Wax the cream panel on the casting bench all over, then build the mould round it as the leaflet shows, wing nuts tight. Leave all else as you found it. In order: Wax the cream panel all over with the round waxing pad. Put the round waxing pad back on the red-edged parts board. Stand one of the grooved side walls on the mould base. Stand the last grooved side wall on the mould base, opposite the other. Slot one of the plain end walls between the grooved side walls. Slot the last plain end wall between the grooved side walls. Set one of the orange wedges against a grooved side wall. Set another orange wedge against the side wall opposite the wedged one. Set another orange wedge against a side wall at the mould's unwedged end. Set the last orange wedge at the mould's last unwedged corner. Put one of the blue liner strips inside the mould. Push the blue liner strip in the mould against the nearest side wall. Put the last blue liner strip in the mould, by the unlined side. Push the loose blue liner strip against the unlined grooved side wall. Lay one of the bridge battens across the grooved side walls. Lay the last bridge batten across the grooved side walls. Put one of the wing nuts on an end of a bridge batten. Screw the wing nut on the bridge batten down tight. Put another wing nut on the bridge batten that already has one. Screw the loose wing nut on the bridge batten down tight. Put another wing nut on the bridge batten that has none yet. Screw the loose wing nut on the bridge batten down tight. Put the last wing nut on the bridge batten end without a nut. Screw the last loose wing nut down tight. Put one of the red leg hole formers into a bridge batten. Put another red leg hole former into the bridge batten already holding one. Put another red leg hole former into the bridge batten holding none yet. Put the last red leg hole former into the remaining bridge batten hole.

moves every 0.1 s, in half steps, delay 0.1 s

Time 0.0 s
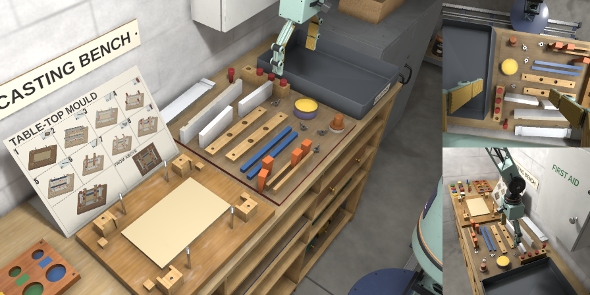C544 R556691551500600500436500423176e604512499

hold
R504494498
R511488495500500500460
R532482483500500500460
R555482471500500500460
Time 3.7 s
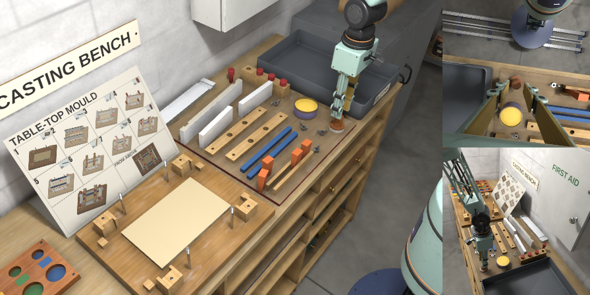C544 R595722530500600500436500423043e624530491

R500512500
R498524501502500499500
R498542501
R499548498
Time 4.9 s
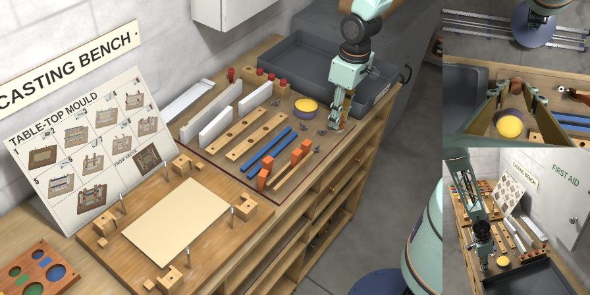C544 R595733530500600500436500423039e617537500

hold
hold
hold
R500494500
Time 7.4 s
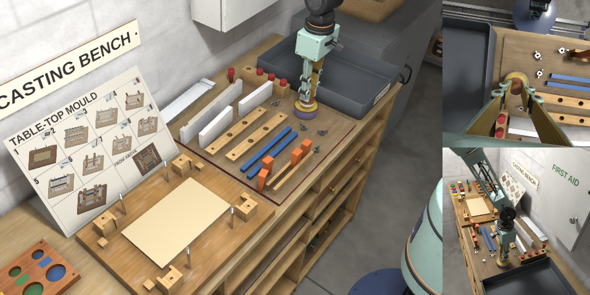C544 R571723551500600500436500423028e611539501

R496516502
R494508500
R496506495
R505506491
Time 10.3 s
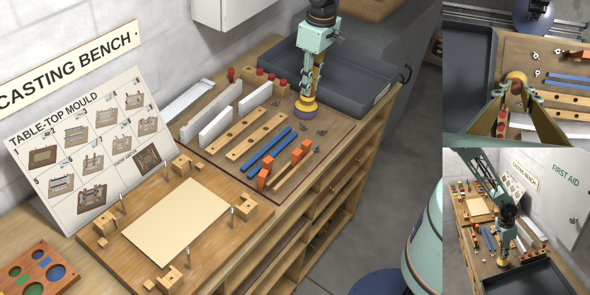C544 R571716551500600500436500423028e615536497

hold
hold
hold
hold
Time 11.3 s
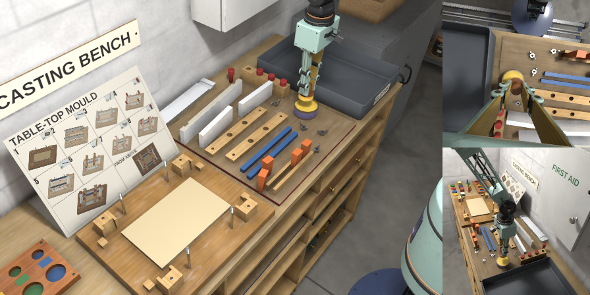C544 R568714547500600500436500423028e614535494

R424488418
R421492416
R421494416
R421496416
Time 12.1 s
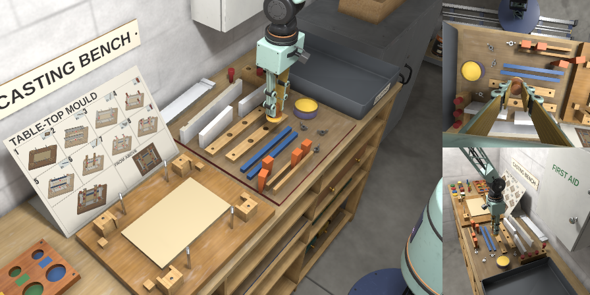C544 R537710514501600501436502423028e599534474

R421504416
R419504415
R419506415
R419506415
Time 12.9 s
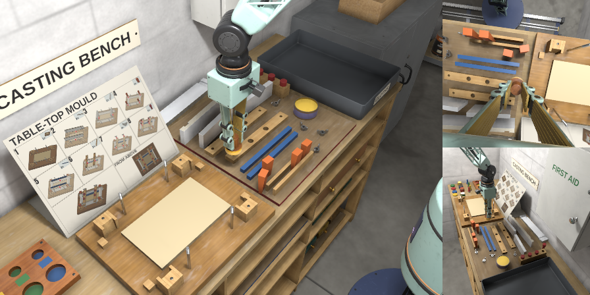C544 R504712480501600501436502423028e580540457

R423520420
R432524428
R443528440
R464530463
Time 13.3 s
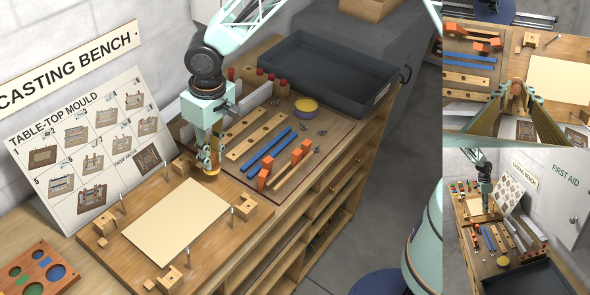C544 R489716464502600501436502424028e569547449

R482532484
R495524497
R499516502
hold
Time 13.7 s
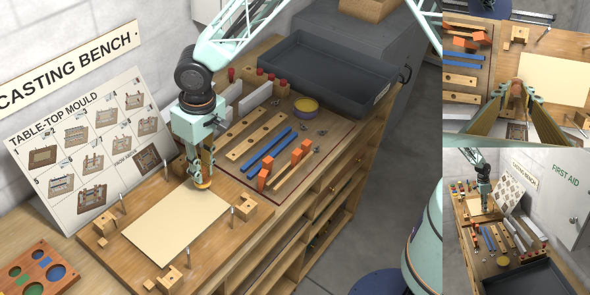C544 R484722458500600500436500423028e564551447

hold
R500500500
hold
R500504500
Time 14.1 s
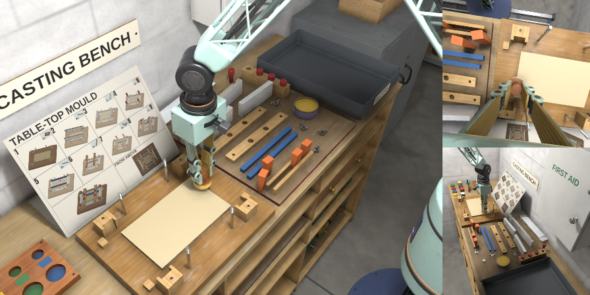C544 R484722459500600500436500423028e564551447

R500512500
R500520500
R497522505503500499500
R489516510
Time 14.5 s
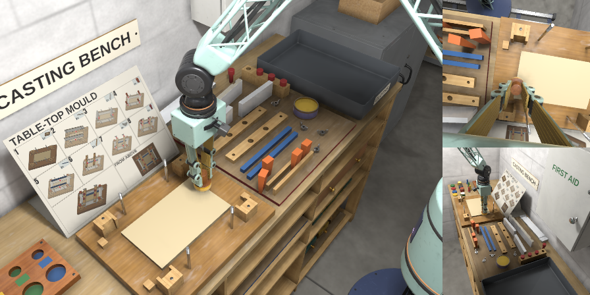C544 R484725459500600500436500423028e562552447

R470508517
R453506517
R441506493
R437506457
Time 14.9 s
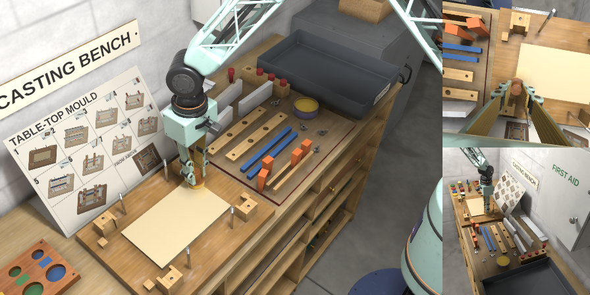C544 R478726461501600500436501423028e559555448

R434508432
R433508424
R433508424
R431508422
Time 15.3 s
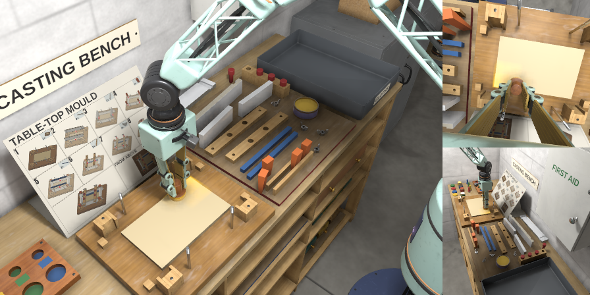C544 R465726449501600502436502424028e552561442

R434508422
R433508424
R433508424
R431508422
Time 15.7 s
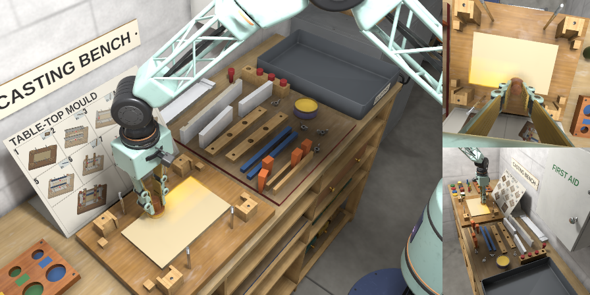C544 R451726433501600502436502423028e545569433

R434508422
R437508424498500503500
R466508431
R498508437
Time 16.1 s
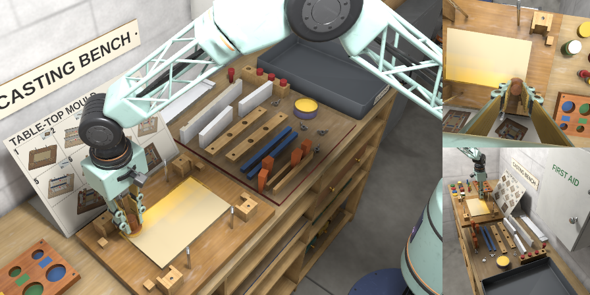C544 R438726418501600502435502424028e538578424

R533508459
R551508487
R565508528
R569508559
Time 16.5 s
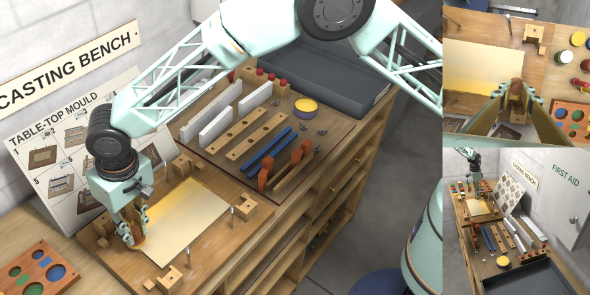C544 R445726412499600501436500424028e541575420

R570508576
R569508578
R569508578
R569508578
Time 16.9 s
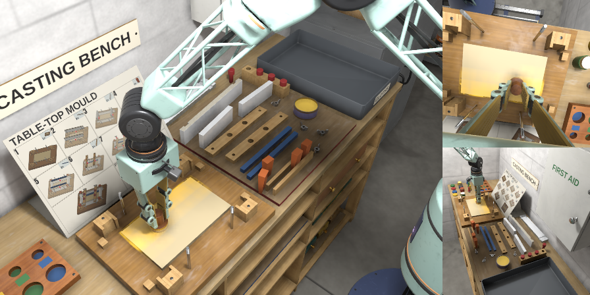C544 R458726426499600500436500423028e548565427

R570508576
R570508576
R570508576
R571508579
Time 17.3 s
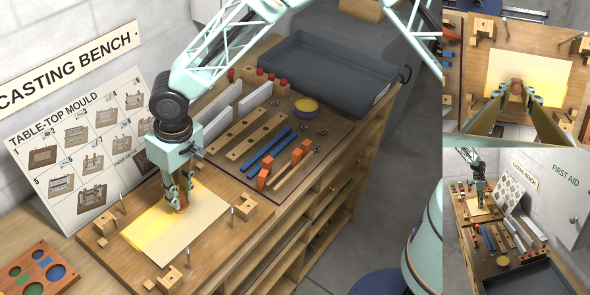C544 R472726441499600500436500423028e555558436

R568508575
R567508562
R566508526
R560508484
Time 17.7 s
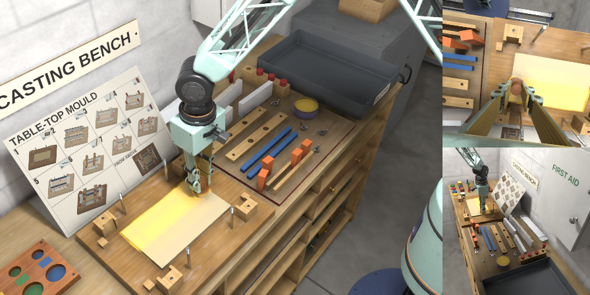C544 R485726455499600500436499423028e562553444

R532506454
R494506439
R460506429
R442506424
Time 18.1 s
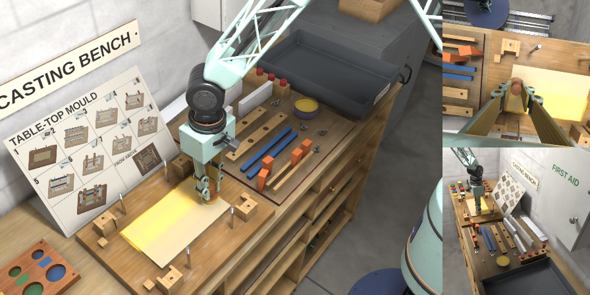C544 R488726446500600501435501424028e564550440

R433508424
R433508424
R433508424
R434508422
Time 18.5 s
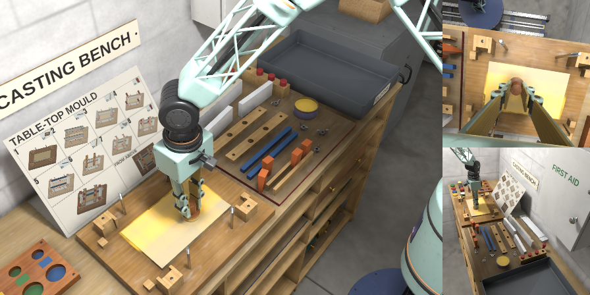C544 R475726431501600502435502424028e558555431

R432508421
R431508422
R433508424
R435508423
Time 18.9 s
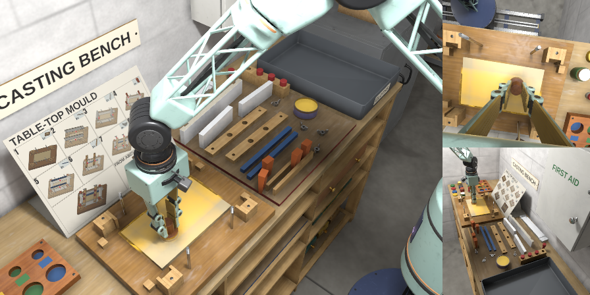C544 R462726416501600502435502424028e551563423

R446508425
R463508431
R503508443
R539508458
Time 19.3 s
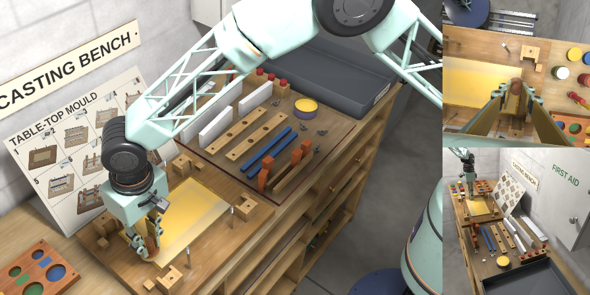C544 R453726402500600502435502424028e545569414

R562508497
R566508538
R569508566
R568508575
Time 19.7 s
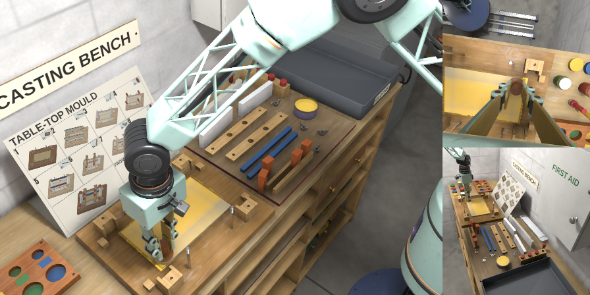C544 R464726403499600501436500423028e551564413

R572508577
R569508578
R569508578
R569508578
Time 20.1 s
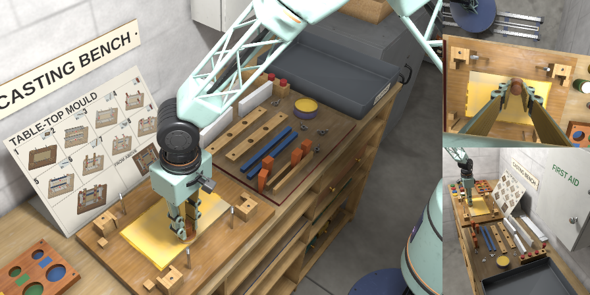C544 R477726418499600500436499423028e558556422

R571508579
R570508576
R569508578
R567508574
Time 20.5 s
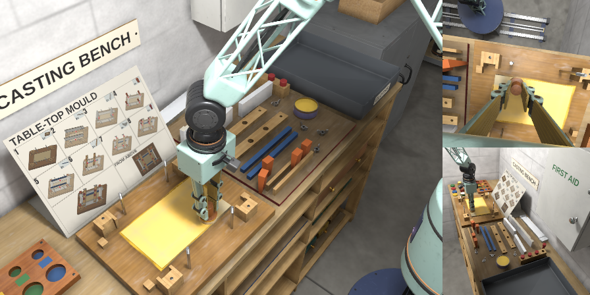C544 R491726433499600500436499423028e564550431

R557508560
R540508542
R521508523
hold
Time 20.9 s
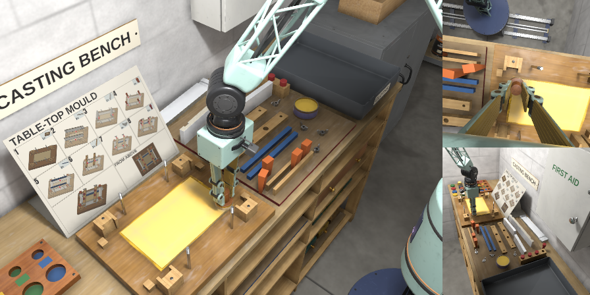C544 R500726444499600500436499423028e570545438

hold
hold
R503494499
R503480502
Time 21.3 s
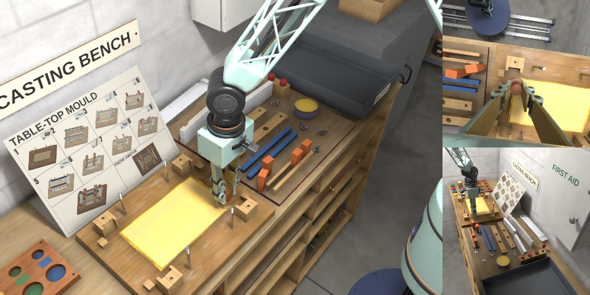C544 R501726444499600501436500424028e570545439

R514454511
R527438524
R549438546
R567450562
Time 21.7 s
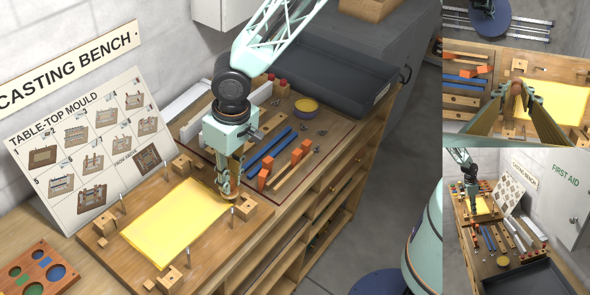C544 R504716447499600501436500423028e577541439

R578464574
R585472576
R585482578
R585486578
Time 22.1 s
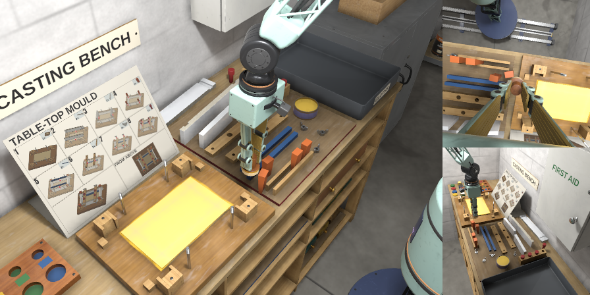C544 R520709462498600499436498423028e591532447

R587490579
R587496579
R587500579
R587502579
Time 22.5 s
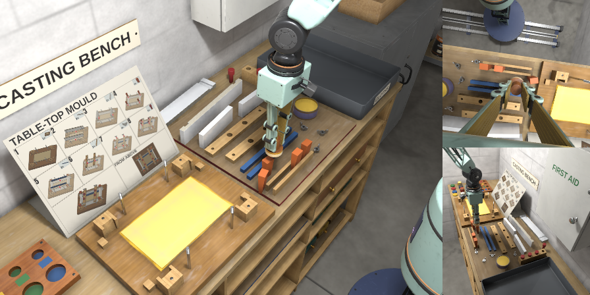C544 R538707478498600499436498423028e603528454

R585504578
R586506577
R588510578
R587512579
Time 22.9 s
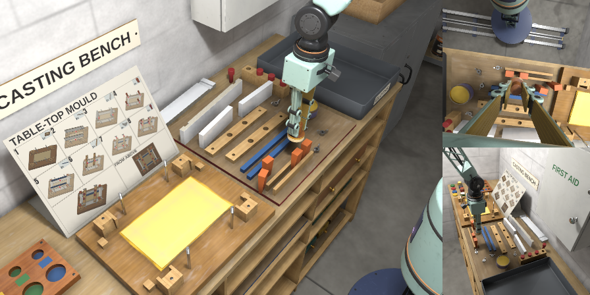C544 R555708494498600499436498423028e612525462

R587516579
R585518578
R583522577
R583526577
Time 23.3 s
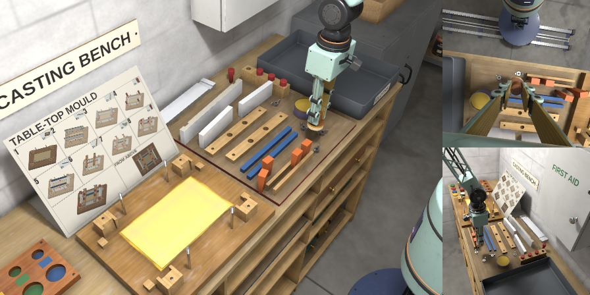C544 R573711510498600499436498423028e619525471

R585534576
R581542573
R569552563
R554558549
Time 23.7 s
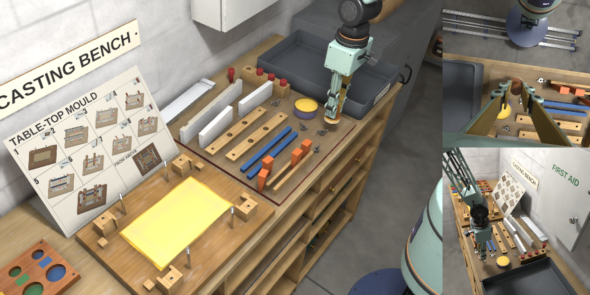C544 R589718525498600499436498423028e624527483

R533554530
R516544512
R503528502
R500518500
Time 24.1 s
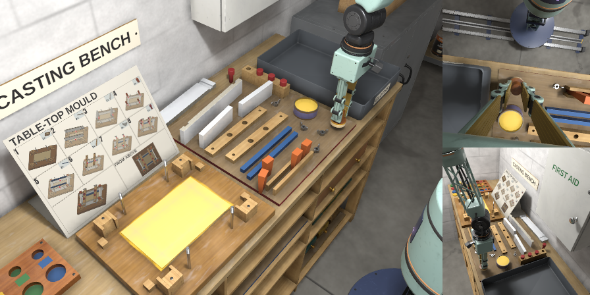C544 R595728530499600500436500424028e621533496

hold
hold
hold
R500510500
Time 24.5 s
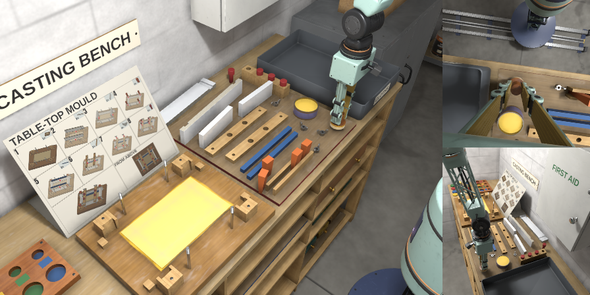C544 R595730530500600501436500423028e619534497

R500518500
R499522502
R499514502
R499508502
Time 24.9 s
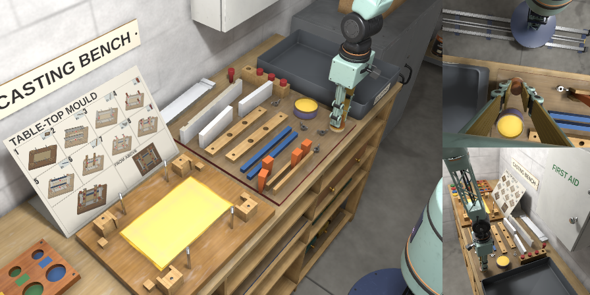C544 R595733530500600500436500423028e617536499

hold
hold
R500502500502500501514
hold
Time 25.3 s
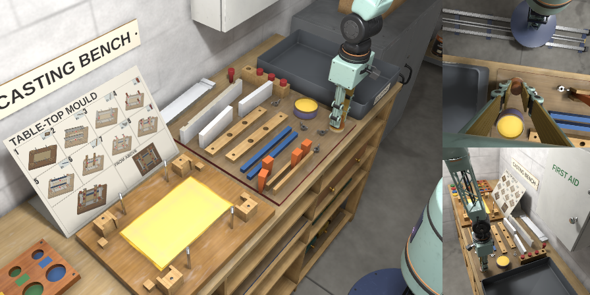C544 R595733530500600501436500424028e617537500

hold
R500502500
hold
hold
R500494500
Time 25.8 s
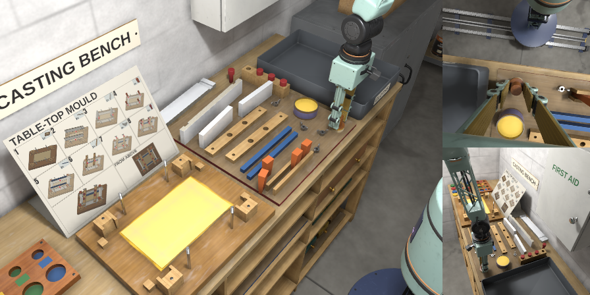C544 R595734530499600501436501424042e617537500

R500482500
R498464499
R498448499
R487442501500502500500
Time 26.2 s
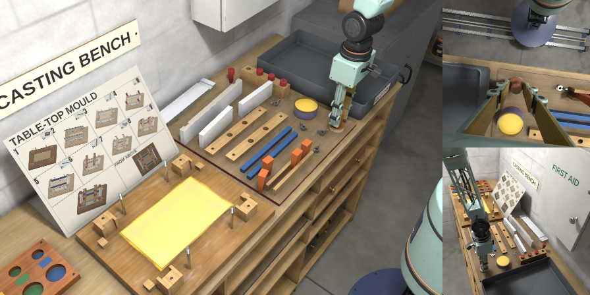C544 R595730530499600501436501424042e619534497

R471450505498506499500
R451462506498512499489
R437470509497522501500
R427474510499530502500
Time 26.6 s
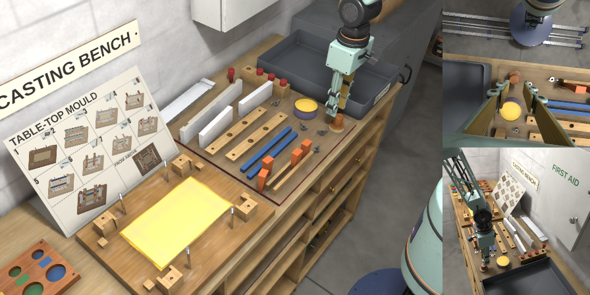C544 R589720531500600501432501426042e623529488

R419478512499536502500
R413482510499538502500
R411484512499538502500
R411486512499538502500
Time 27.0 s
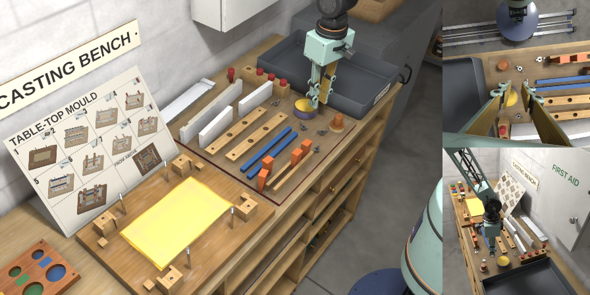C544 R573715533501600501417501445031e617531486

R411490512501538503500
R413492513500538504500
R411494512500538504500
R411494512500538504500
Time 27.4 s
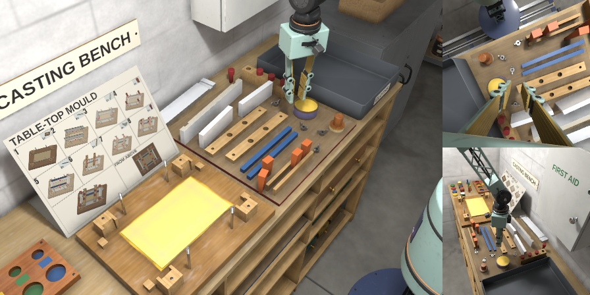C544 R555712536501600501405501469031e608534486

R411496512501538503500
R413496513501538503500
R411500512501538503500
R411502512500538504500
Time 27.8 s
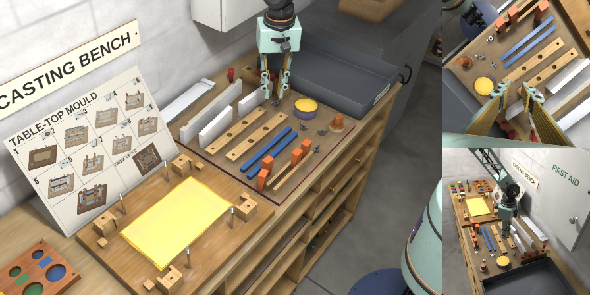C544 R537711538502600500400502497031e598539488

R411502512500538504500
R413502513501538503500
R413504513502538504500
R413506513502538504500
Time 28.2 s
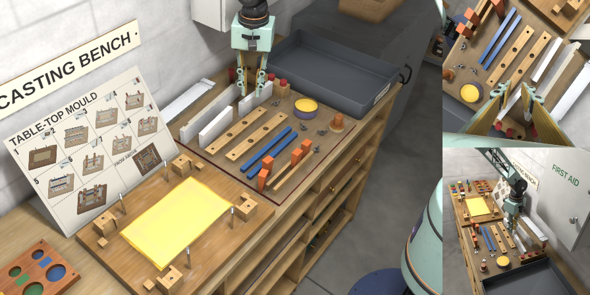C544 R519711541502600499403502524031e588546490

R413508513502538504500
R420510510501534503500
R430512510501528503500
R441514510500520504500
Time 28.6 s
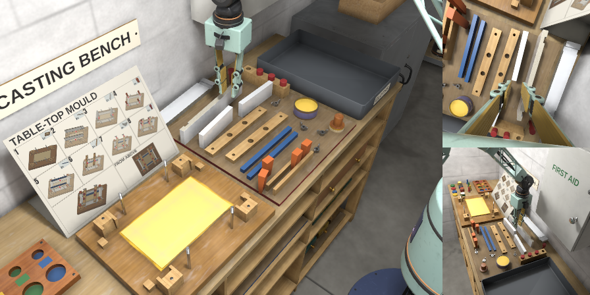C544 R501712543502600500413502549031e577554492

R447522509501510506500
R461528506
R479532503
R494526501501500503500
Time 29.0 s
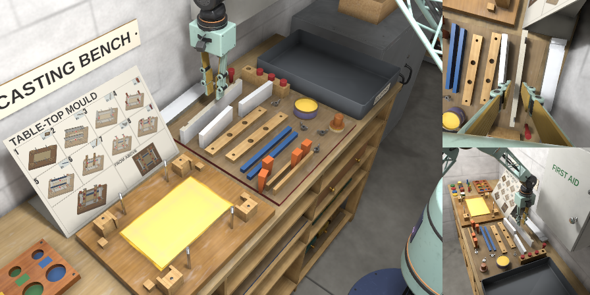C544 R491716545501600500418501557031e570561494

R500518500
R500510500
hold
hold
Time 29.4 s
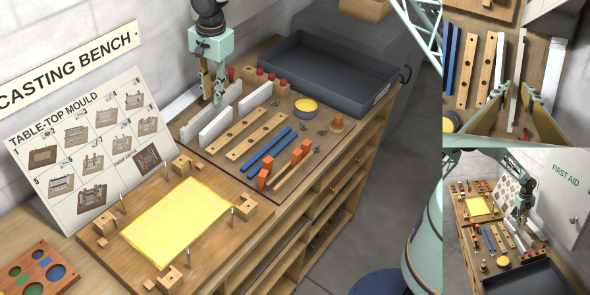C544 R490721545500600500418500557031e568563495

hold
R501512498
R501524498
R500540500
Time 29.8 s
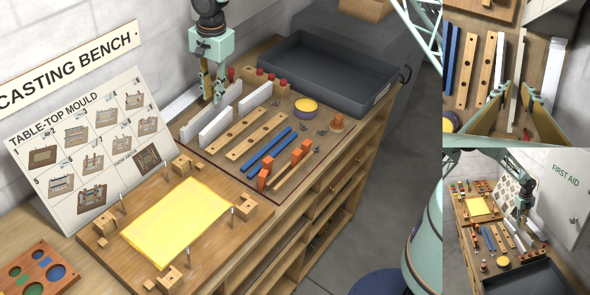C544 R490721545500600500418500557031e568563495

R499544502
R500538500
R500526500
R500510500
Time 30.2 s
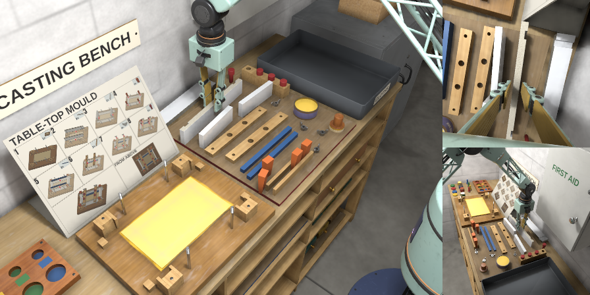C544 R490729545500600500418500557031e565567497

hold
hold
R501500498500498500479
hold
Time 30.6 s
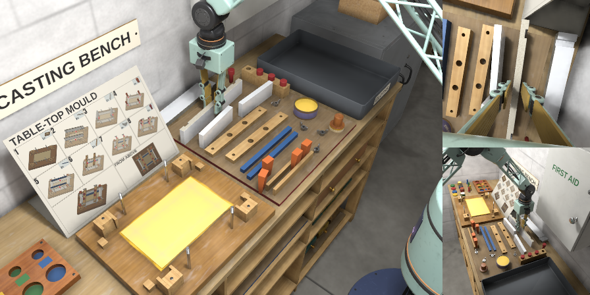C544 R490731545500600500418500557031e565568497

R500500500
hold
hold
hold
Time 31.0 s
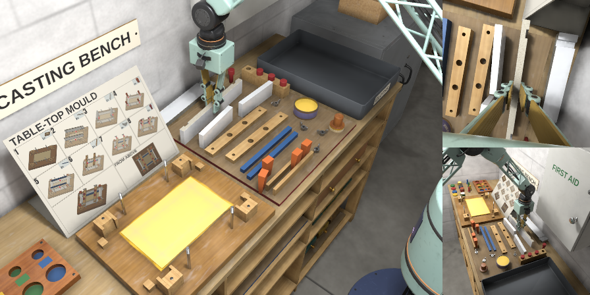C544 R490731545500600500418500557017e565568497

R500498500
R500488500500500500504
R501472498
R503446495
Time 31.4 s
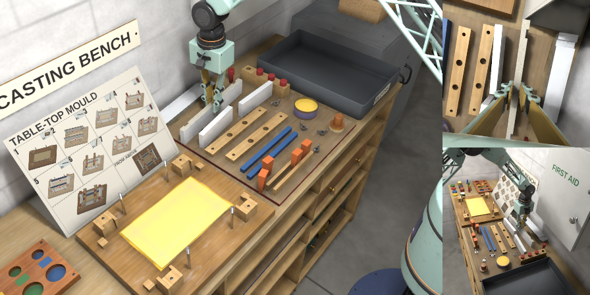C544 R490730545500600500418500557017e565568497

R506426487
R510424473500496500500
R512434463501490498500
R515448455501478498500
